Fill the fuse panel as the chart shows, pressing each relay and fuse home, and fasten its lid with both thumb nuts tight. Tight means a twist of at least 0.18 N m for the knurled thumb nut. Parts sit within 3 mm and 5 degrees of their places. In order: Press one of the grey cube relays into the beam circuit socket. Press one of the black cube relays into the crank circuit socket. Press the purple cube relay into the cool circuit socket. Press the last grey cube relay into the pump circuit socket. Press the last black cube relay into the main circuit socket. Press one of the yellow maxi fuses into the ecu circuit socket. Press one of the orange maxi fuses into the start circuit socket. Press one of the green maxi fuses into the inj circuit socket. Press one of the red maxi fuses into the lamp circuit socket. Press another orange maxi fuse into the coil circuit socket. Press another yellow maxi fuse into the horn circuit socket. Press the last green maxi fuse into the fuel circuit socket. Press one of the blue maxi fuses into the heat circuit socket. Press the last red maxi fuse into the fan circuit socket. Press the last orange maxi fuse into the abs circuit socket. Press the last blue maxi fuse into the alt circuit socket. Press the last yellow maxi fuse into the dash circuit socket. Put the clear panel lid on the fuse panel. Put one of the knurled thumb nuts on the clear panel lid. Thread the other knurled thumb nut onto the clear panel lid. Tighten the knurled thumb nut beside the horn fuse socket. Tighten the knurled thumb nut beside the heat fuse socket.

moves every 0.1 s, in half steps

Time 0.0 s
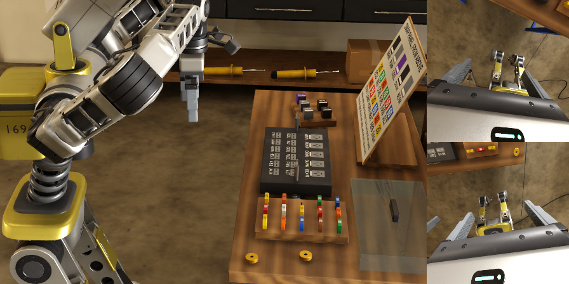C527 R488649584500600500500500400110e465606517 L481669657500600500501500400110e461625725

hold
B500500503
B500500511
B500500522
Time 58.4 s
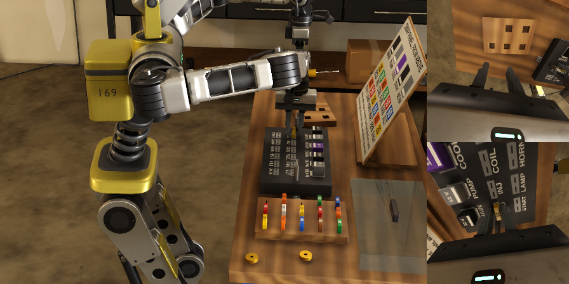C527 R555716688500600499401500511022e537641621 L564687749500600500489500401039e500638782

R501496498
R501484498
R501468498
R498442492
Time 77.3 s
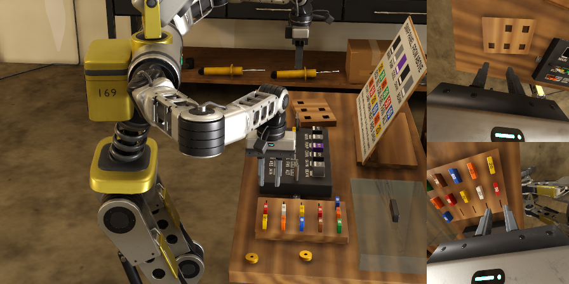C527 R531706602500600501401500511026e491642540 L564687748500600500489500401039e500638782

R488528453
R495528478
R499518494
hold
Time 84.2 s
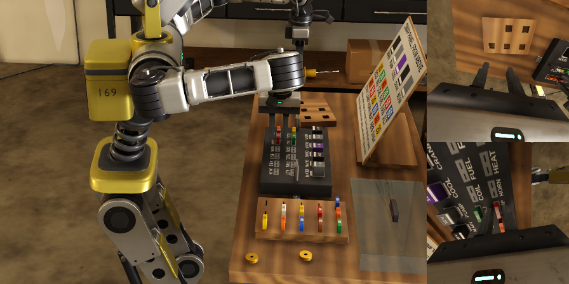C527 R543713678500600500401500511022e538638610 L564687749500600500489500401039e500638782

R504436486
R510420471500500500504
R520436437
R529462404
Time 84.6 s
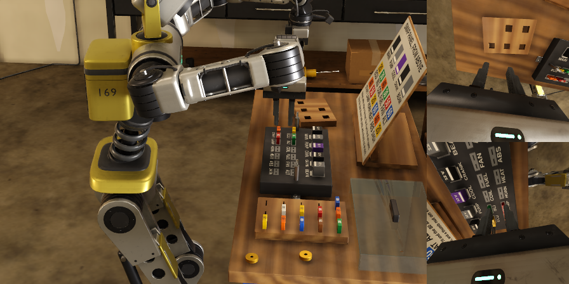C527 R546699669501600500401501511026e536631601 L564687749500600500489500401039e500638782

R537484383e476490395
R538496374e468498393
R539500372e463508396
R539500372e457512402
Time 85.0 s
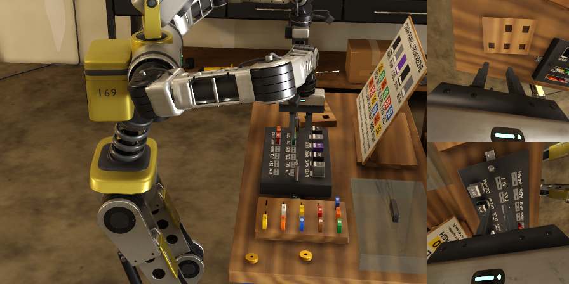C527 R555698642500600501401500511026e529630578 L564687749500600500489500401039e500638782

R539502372e453512412
R539502372
R539500372
R539502372
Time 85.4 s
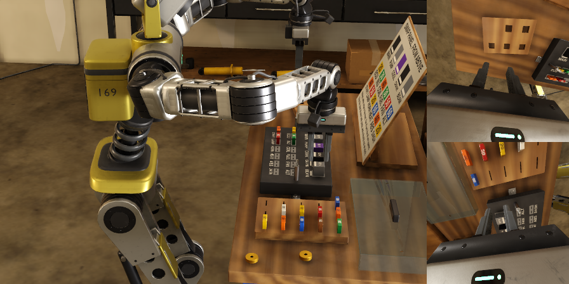C527 R562698618500600501401500511026e519634560 L564687749500600500489500401039e500638782

R540506373
R536514380
R528536406e476520475
R520558437e491518489
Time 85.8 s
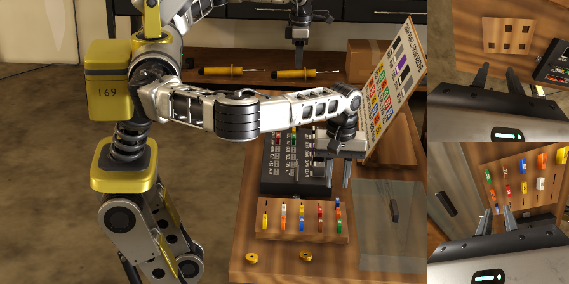C527 R570704592500600501401500511026e511638551 L564687748500600500489500401039e500638782

R512558467
R503544488
R501524498
hold
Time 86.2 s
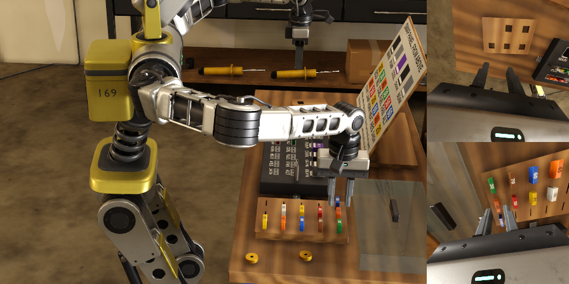C527 R571712589500600500401500511026e511642551 L564687749500600500489500401039e500638782

hold
hold
hold
R500506500
R500516500
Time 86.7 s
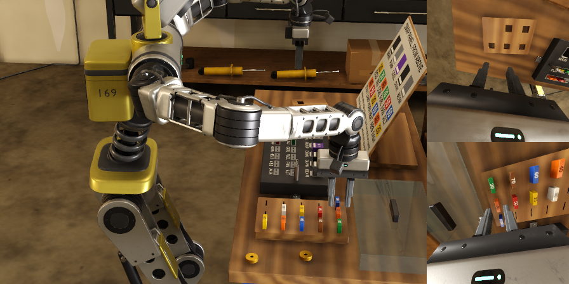C527 R571713589500600500401500511026e511642551 L564687749500600500489500401039e500638782

R500528500
R500534500
R500530500
R500520500
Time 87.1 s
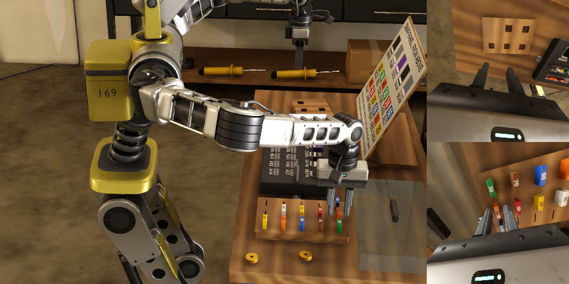C527 R571719589500600500401500511026e512644552 L564687749500600500489500401039e500638782

hold
R500502500
R500500500500500500474
hold
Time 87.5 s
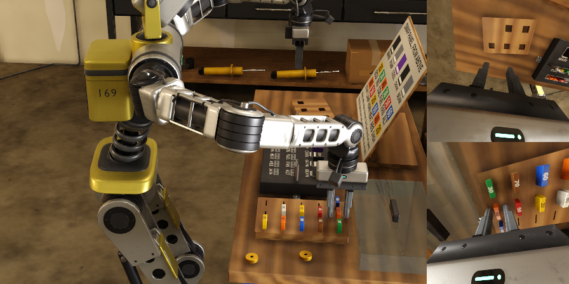C527 R571720589500600500401500511011e512644552 L564687749500600500489500401039e500638782

hold
hold
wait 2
R500484500
R500466500
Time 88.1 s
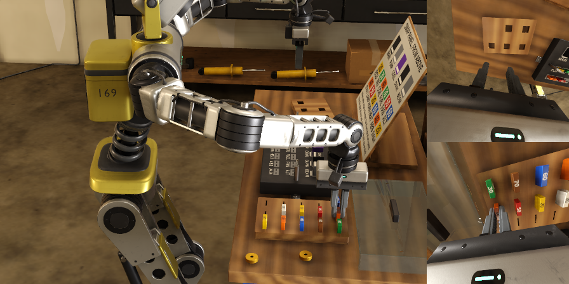C527 R571718589500600500401500511008e512644552 L564687749500600500489500401039e500638782

R498442506
R496428517
R490436544
R483460573e521472523
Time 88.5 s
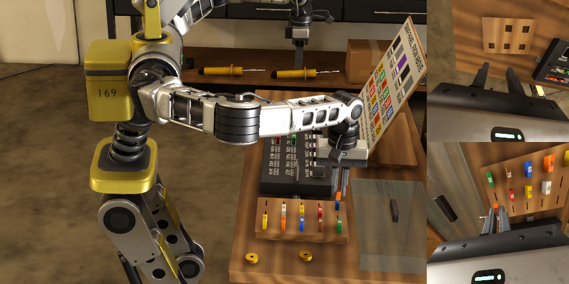C527 R570706591500600500401500511008e511640552 L564687749500600500489500401039e500638782

R479482597
R474494612
R471500620
R473500621
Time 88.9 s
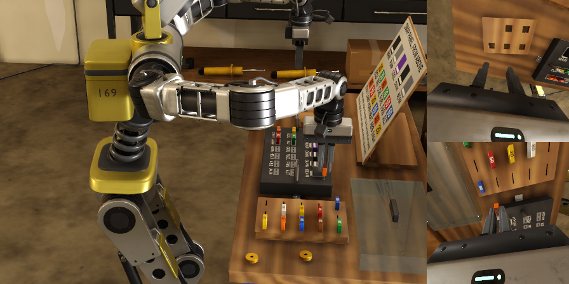C527 R565703613500600499401500511008e520636561 L564687749500600500489500401039e500638782

R473500621
R473500621e546486576
R471502620e543486584
R472500618e539490590
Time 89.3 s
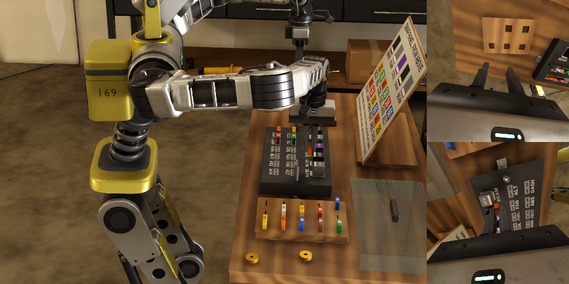C527 R558703642500600499401500511008e530633578 L564687749500600500489500401039e500638782

R475500615
R476502606
R482516579
R489532550
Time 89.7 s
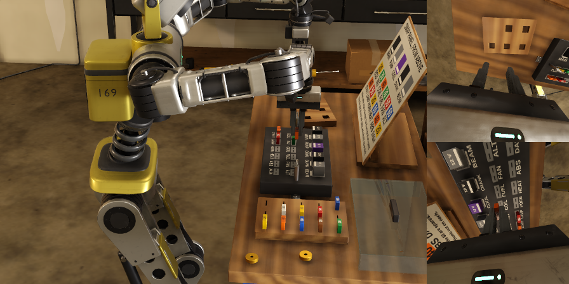C527 R553704664500600499401500511008e536634596 L564687749500600500489500401039e500638782

R495538523
R499534509
R500520500
hold
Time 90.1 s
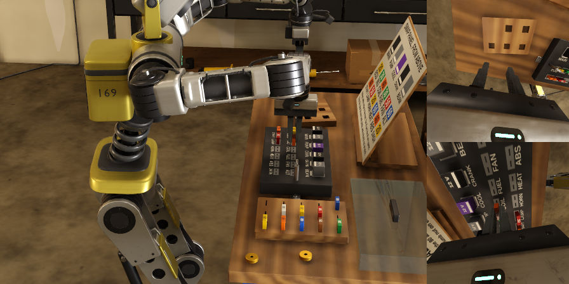C527 R553711667500600500401500511008e537637599 L564687749500600500489500401039e500638782

hold
hold
R500500500
R500504500
R500508500
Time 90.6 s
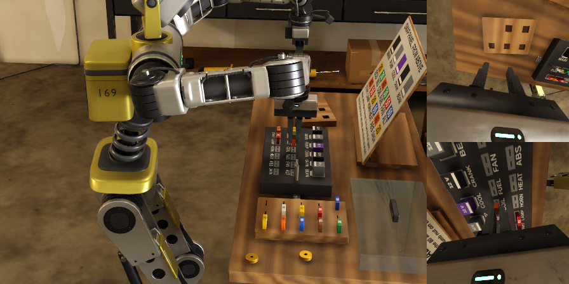C527 R553711667500600500401500511008e537637599 L564687749500600500489500401039e500638782

R500510500
R500510500
R500512500
R500512500
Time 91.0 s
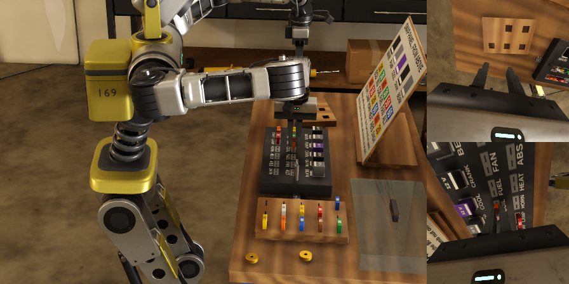C527 R553713667500600500401500511008e537638599 L563687749500600500489500401039e500638782

R500514500
R500516500
R500518500
R500520500
